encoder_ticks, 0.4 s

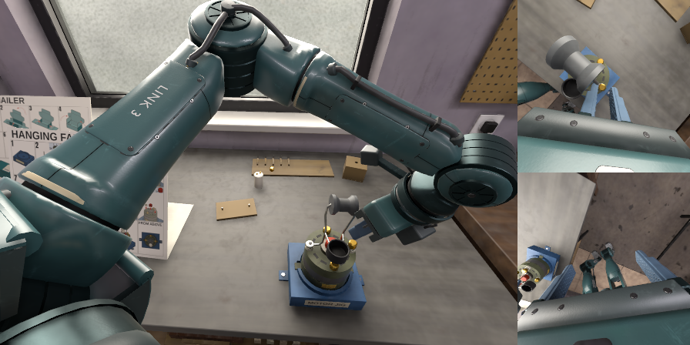R joints 108 65 -84 122 -71 105 -98, 351 -261 284, 1 0 -100, -37 -93 0, 110. L joints 112 7 -110 99 97 -90 -34, 429 39 189, 20 35 -92, 86 -51 0, 21. Torso joints 435. Base. Camera 101 48 526, 66 44 -61, 55 -83 0
3280,2790,1096,3441,1240,3239,934,110,3327,2129,794,3173,3150,1022,1660,21,435,0,0,2048

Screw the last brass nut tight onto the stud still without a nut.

3280,2790,1095,3441,1240,3239,934,110,3400,2143,848,3146,3221,957,1609,21,435,0,0,2048
